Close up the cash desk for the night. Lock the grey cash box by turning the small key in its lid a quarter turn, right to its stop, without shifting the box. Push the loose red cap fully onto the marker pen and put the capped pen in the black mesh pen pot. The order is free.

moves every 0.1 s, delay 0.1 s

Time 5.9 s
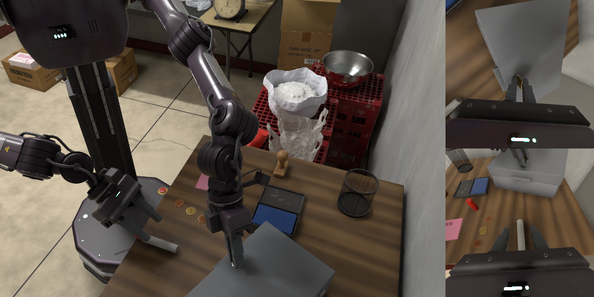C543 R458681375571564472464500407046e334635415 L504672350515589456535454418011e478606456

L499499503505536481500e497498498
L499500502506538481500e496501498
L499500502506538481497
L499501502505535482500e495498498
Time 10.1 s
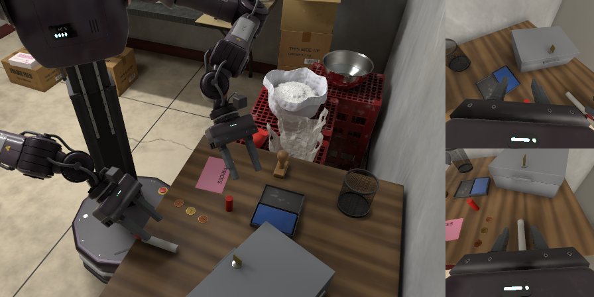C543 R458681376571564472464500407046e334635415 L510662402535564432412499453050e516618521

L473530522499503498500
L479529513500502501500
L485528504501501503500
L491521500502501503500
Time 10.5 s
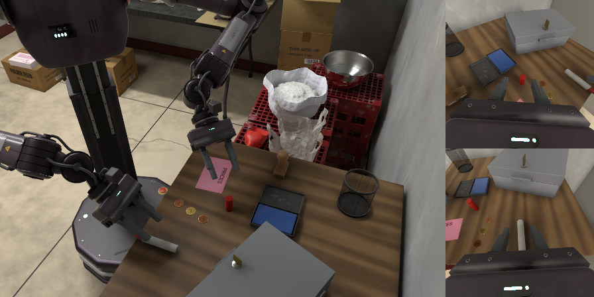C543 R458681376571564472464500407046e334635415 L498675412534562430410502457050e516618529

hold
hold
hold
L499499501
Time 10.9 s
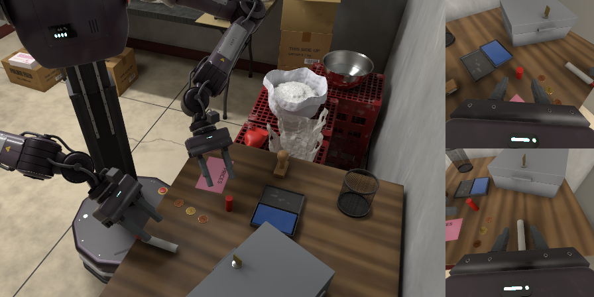C543 R458681376571564472464500407046e334635415 L496681411532565431409500458050e515620528

R499499500500500499491 L499499500500500500490
R501504499 L501503496
R505512498 L504509489
R509516498 L506513485499500499500
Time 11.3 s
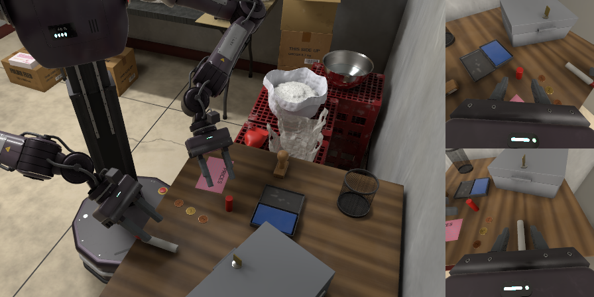C543 R458681375572564472464500407046e335635415 L497681411532565431409500458050e515621528

R510517497 L507514484
R509516497 L507513486
R507514497 L505511488
R505511498 L503508490
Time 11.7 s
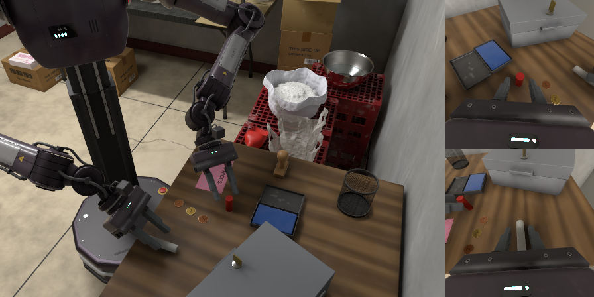C543 R463689374572564473464500407037e340637416 L500688404532564430409500458040e513625523

R503508499 L503506492
R501504500 L501504495
R500501500
hold
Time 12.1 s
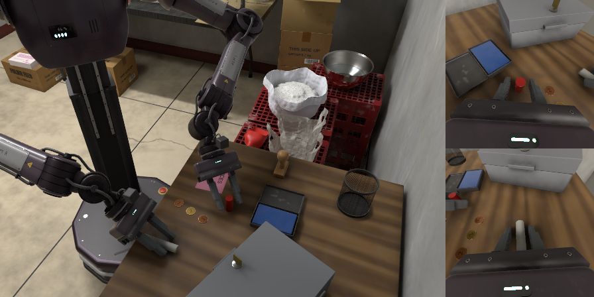C543 R465693373572564472464500407037e343638417 L502691400532564430409500458040e512627520

R499499501500500500464 L498499501500500500460
hold
L499499501
hold
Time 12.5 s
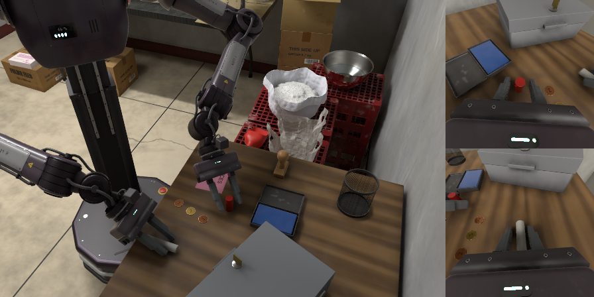C543 R465694373572564473464500407026e344638417 L502691400532564430409500458040e512628520

hold
hold
hold
hold
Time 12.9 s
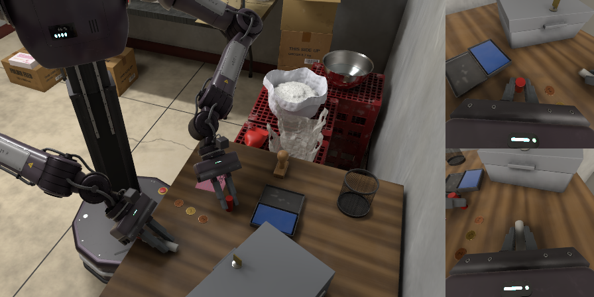C543 R465694373572564473464500407018e344638417 L502691400532564430409500458018e512627520

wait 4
R498499501 L499499499
hold
R498499500
hold
hold
R499496501 L498497501
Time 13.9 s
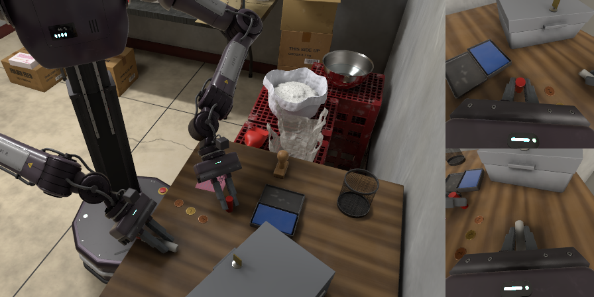C543 R465694373572564473464500407018e344638417 L502691399532564430409500458018e512628519

R499482501 L498486501
R500468501503501499500 L498474501500501499500
R505467504513506499500 L494465501500504496500
R511474507523511499500 L489460502499508493500
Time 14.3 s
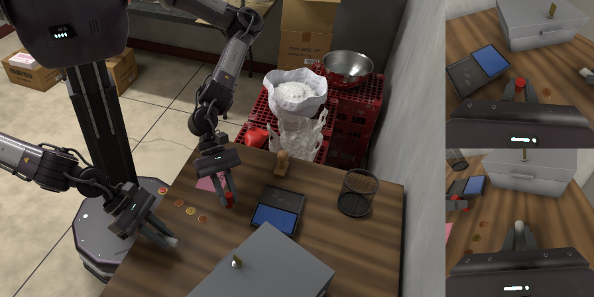C543 R465686373572564473463502407018e343636415 L502686399532564430409501459018e513626520

R516480508528513499500 L483458503499514489500
R517485508530514499500 L478459504499519485500
R517486509531515498500 L475459504499521483500
R516485509531515498500 L474459504499521483500
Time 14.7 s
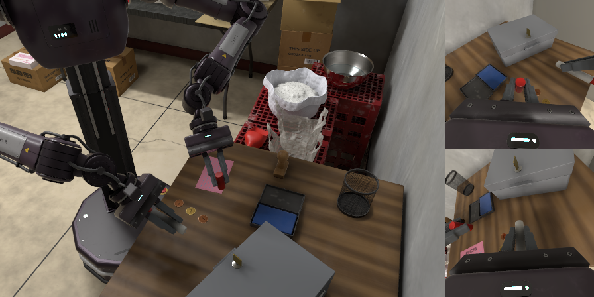C543 R471678375569570485449533420018e355633415 L496670400529559425404513474018e516619523

R516484508531515498500 L473459504499521483500
R517484509531515498500 L473459504499521483500
R517484509530515498500 L474459505499520483500
R517484509530514498500 L475460505499520484500
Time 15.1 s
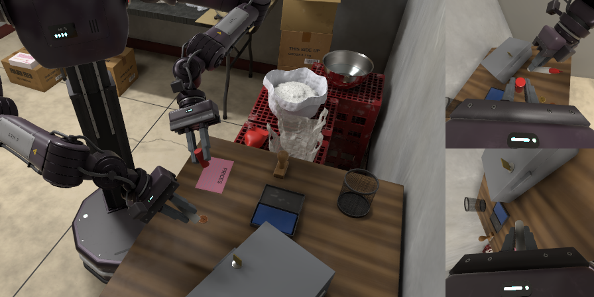C543 R480671379570571506435567464018e369627416 L484650402516551416409541508018e518612526

R517484508529514498500 L476463505499519485500
R515485508527513498500 L478468504499517486500
R510489506519509499500 L485479501499511491500
R504493505511506499500 L492490498499506495500
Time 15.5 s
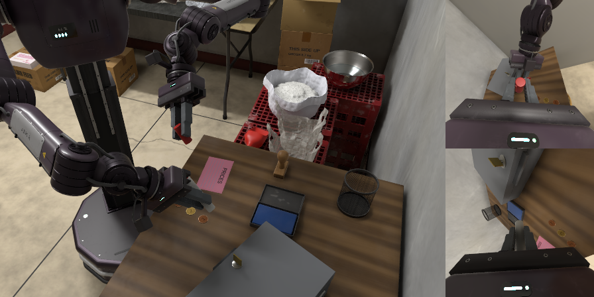C543 R488665383574563521434574511018e382617418 L474634404503548412428561531018e519607526

R502494504508504499500 L495495497500505497500
R501495503507504499500 L494495497500504497500
R503493504506504499500e513479504 L495495498500504497500
R501495508507503500500e510484503 L496497497500503497500
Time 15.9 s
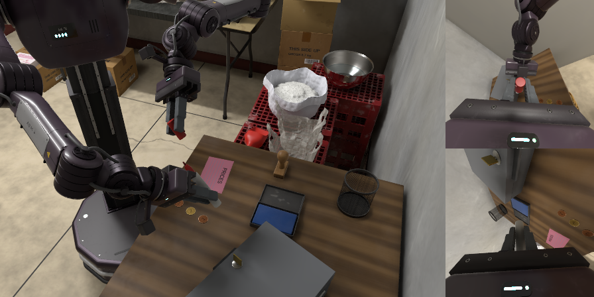C543 R492662383577559525436572527018e387611419 L471631402498548412434566537018e519607524

R499490512507503500500e492509496 L499502493499502498500
R496488515506503500500e480529493 L501507489
R494488509504502499500e486519498 L499507490
hold
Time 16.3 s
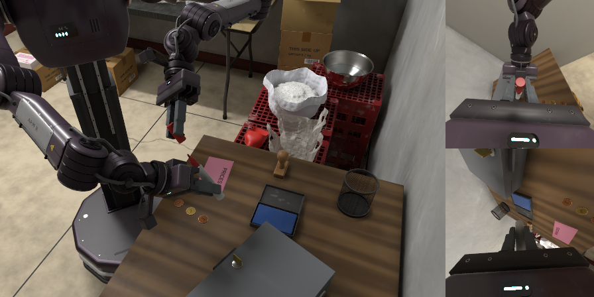C543 R493659387578557527437568538018e384614418 L472632399496547412438568539018e519608522

R497498504 L500500501
R499498504500500500500
R498499503
L498499500
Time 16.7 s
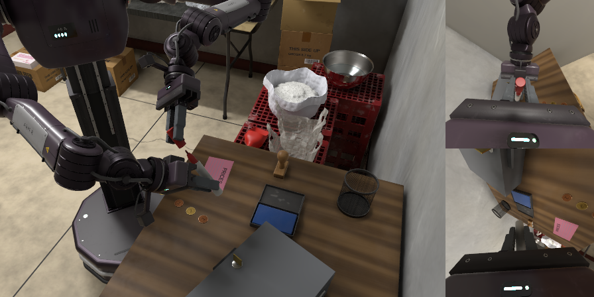C543 R492658388578556528438568539018e382616418 L472633398497547412438568539018e519608521

hold
hold
hold
R497498504 L498498501
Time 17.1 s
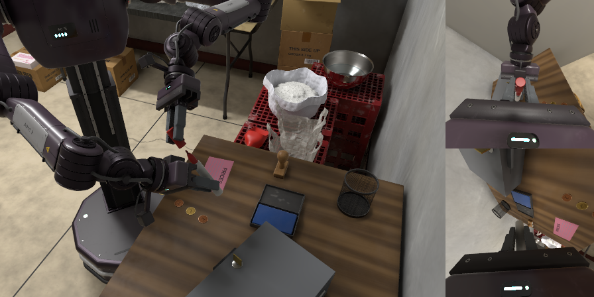C543 R492658388578556528438568539018e382616418 L472633398497547412438568539018e519609521

R496498504
hold
hold
hold
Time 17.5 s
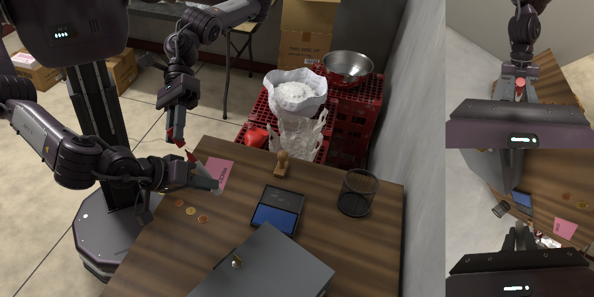C543 R492658388578556527438568539018e381617418 L472633398497547412438568539018e519609521

R498498502 L500502500
L501505500
L503508499
L506509497
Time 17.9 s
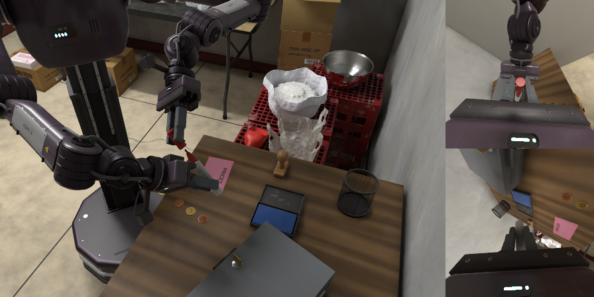C543 R492657388578556527438568539018e381617418 L472634397497547412438568539018e519609521

L507509496
L506510496
L506510496
L506509496500500499500
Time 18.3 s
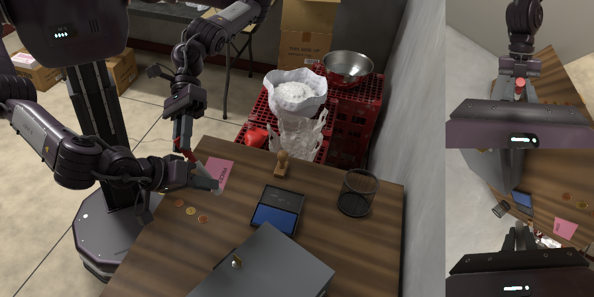C543 R492658388578556527438568539018e381617418 L475639396497547412438568539018e518610522

L506508496
L505507497
L505507498
L506507498
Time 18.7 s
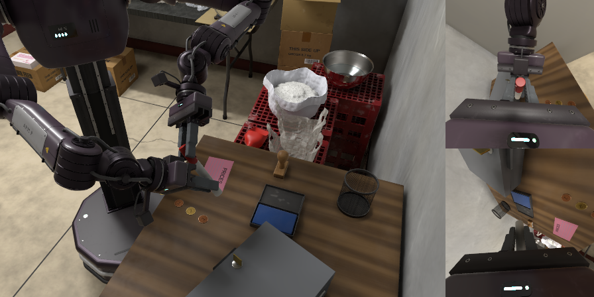C543 R492658388578556527438568539018e381617418 L478642394496547412438568539018e518611523

hold
hold
L502502500
L499499501
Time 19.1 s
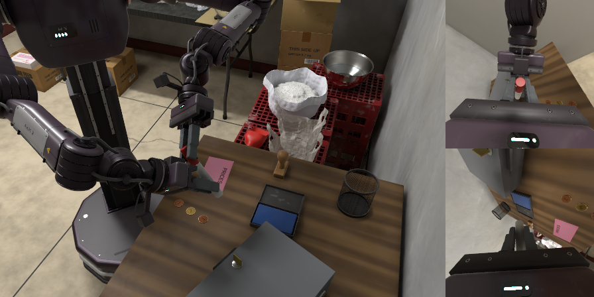C543 R492659387578556526438568540018e382617418 L478642394495547412438568539018e518611523

L498497501
L497497502
L497497502
hold
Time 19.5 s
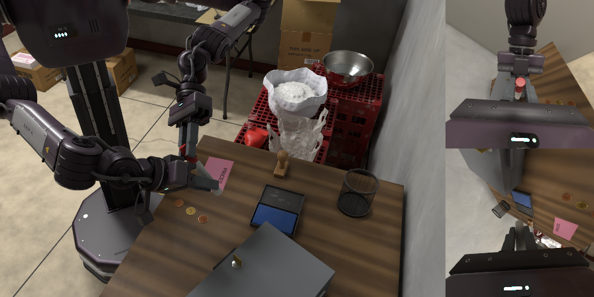C543 R492658388578556527438568539018e381617418 L478641394497547412438568539018e518611523

L498499501
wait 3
R498499502500500500522
hold
hold
R497499502
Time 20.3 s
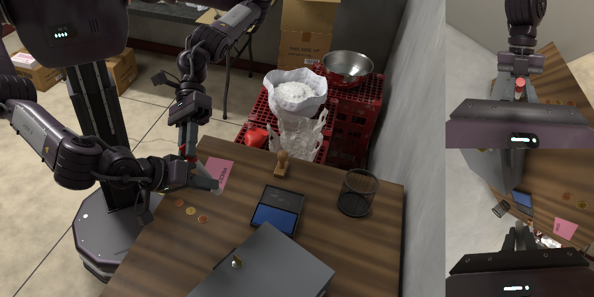C543 R492657388578556528438568539018e381617418 L478641394497547412438568539018e518611522

hold
hold
R494498498 L506499506501498501500
R488497491 L519499515501495502500
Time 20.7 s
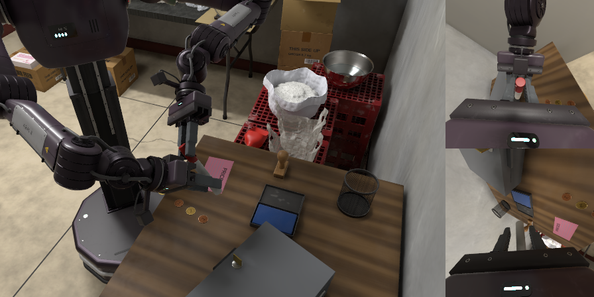C543 R492658388578556527438568539040e381617418 L478641394497547412438568539018e518611522

R481494486500501499500 L535498515502490505500
R477490486499503499500 L551497505504482509500
R476488487498504498500 L559496498505477510500
R477488489497504497500 L561493497503475510500
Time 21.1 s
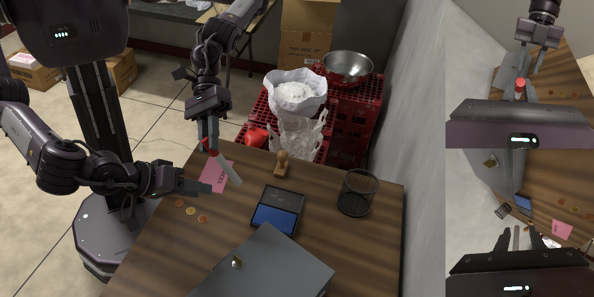C543 R487656383579555526439568540040e376618415 L490641399504550413430563533018e519607529

R479488493497504497500 L561490500501475510500
R482488496498504498500 L561487504499476510500
R488491498499503498500 L561485507498477509500
R494496500 L560484508496477509500
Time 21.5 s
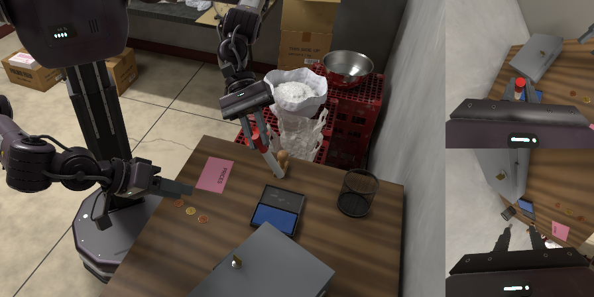C543 R477650377583553518445572541040e366627414 L521637399529556422412547501018e519605528

L560485508494477509500
L559485508493477508500
L558487509492478508500e500498492
L557490509491478509500
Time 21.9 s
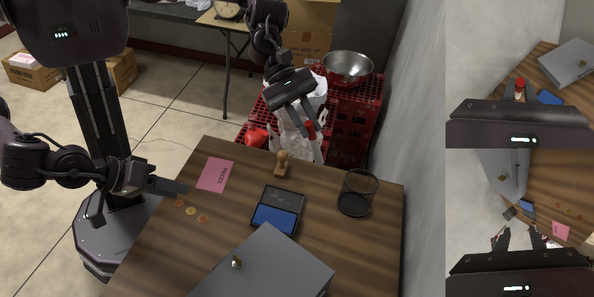C543 R476650377583553517446573541040e364628414 L548631403547555431412533466018e519604527

L552497508490479509500
L544506505489480509500
L536514502490483509500
L525520498491487508500
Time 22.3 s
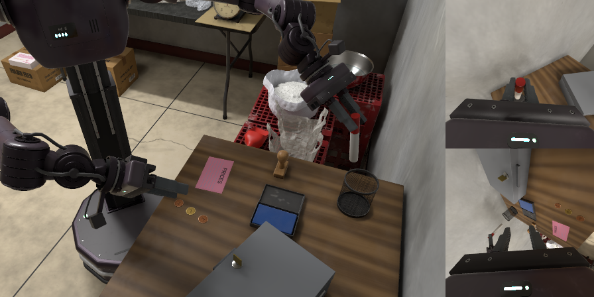C543 R476649377583552517446573541040e364628414 L572630406560553440425513435018e519605524

L514517498494491505500
L504507500
L498500501499499500500
hold
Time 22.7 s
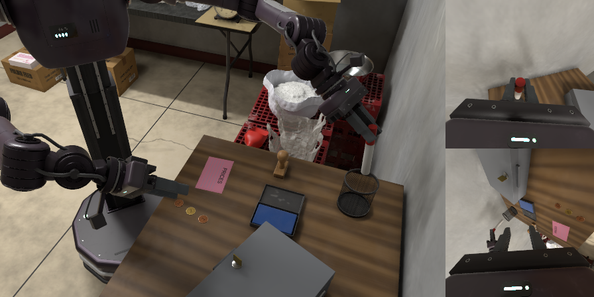C543 R476650377583553517446573541040e364628414 L581637405564553444434501425018e519608520

hold
hold
hold
hold
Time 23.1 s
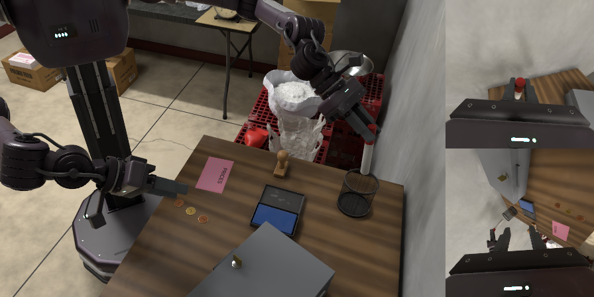C543 R476649377583552517446573541040e364628414 L580637406564553444434500424018e519608521

hold
R499499501
hold
hold
hold
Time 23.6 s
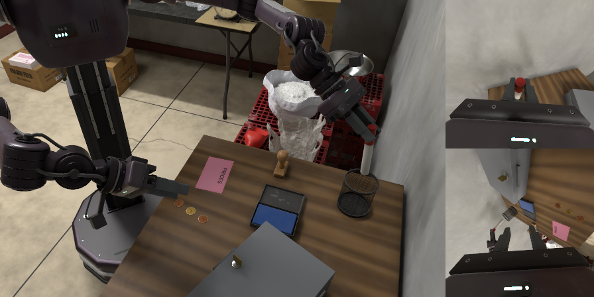C543 R476650377583552517446573541040e364627414 L580637406564553444434500425018e519608521

L498511501499500499500
L497525502498500498500
L497534503498500498500
L497537503498500498500
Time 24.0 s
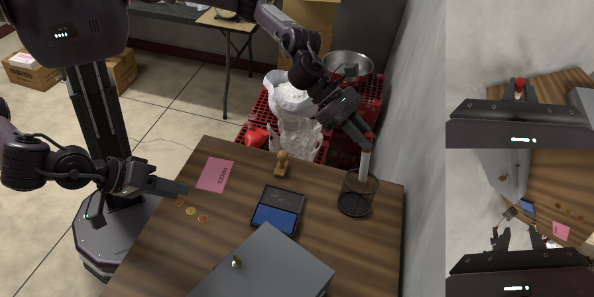C543 R476650377583552517446573541040e364627414 L580645406565551444434500424018e518610522

L497535503498500498500
L497531502499500498500
L497526502499500498500
L497521502
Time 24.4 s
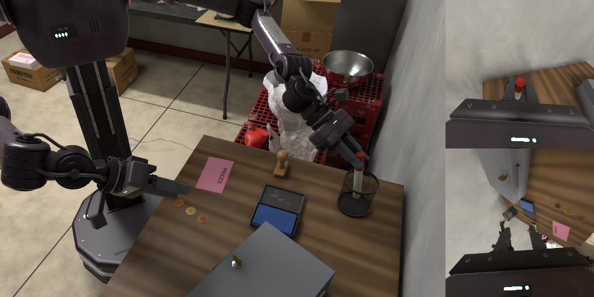C543 R476650377583553517446573541040e364627414 L580660406566548443434500424018e517614523

L498516502499500499500
L498511502
L498505501
hold
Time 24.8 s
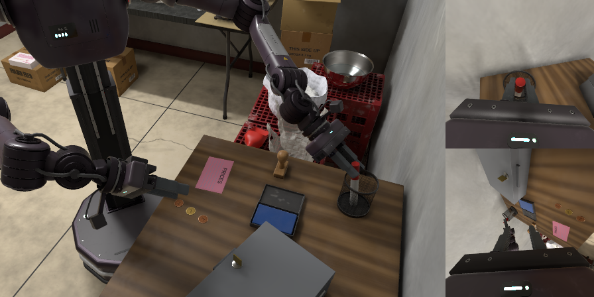C543 R476650377583553517446573541040e364627414 L579667407567547442435500424018e516617523

hold
R499499501 L498500501500500500522
hold
hold
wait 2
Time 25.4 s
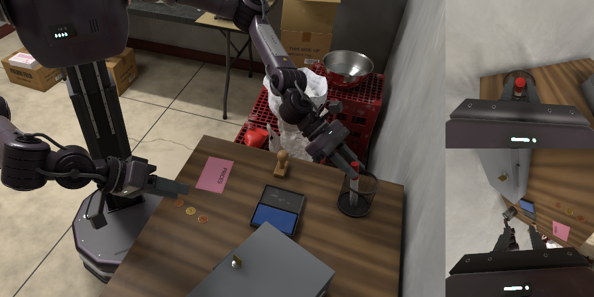C543 R476650377583552517446573541040e365627414 L579668407567547442435500424030e516617523

hold
L496492503
L490483509502500502500
L485475514503500503500
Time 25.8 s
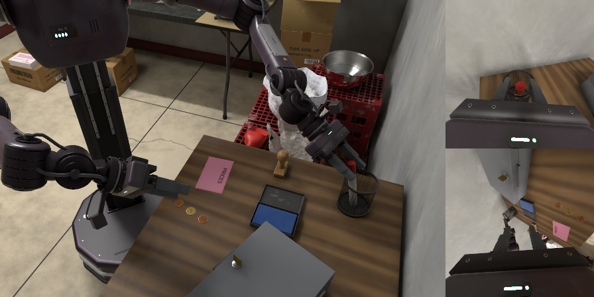C543 R476650377583553517446573541040e364627414 L579667407567547442434500424040e517616523

L482470516503500504500
L482470517504500504500
L483472515504500504500
L485476513503500504500
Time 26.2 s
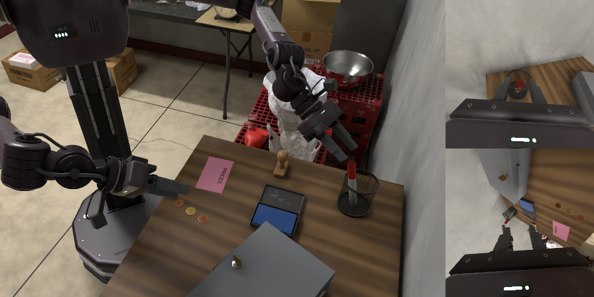C543 R476649377583552517446573541040e364627414 L572655414564553445434500425040e518609530

L487479511503500503500
L490485508502500502500
L495493504
hold
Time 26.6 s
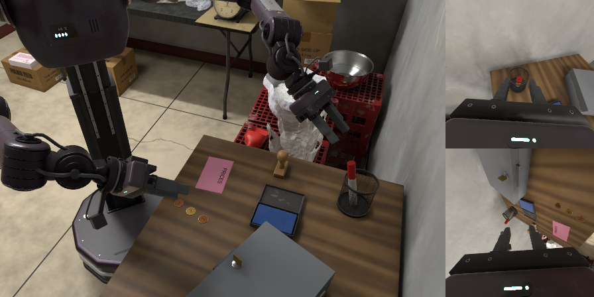C543 R476650377583552517446573541040e365627414 L566647418562558447434500425040e519606533

hold
hold
hold
hold
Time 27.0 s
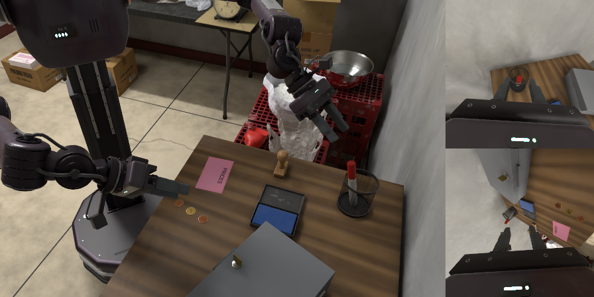C543 R476650377583553517446573541040e365627414 L567647418561558447434500425040e519605533

hold
hold
hold
hold
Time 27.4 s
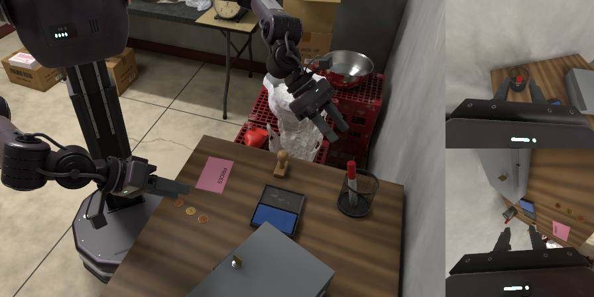C543 R476650377583552517446573541040e365627414 L566647418561558447434500425040e519605533

hold
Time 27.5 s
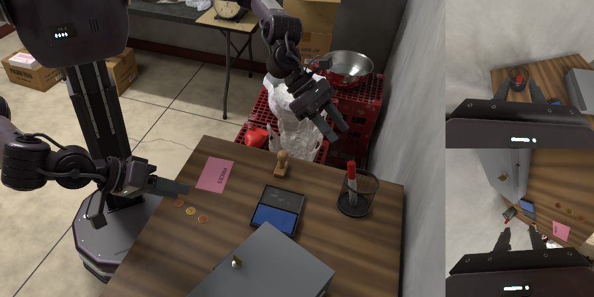C543 R476650377583552517446573541040e365627414 L566647418561558447434500425040e519605533

hold
hold
hold
hold
hold
hold
L498498501
done
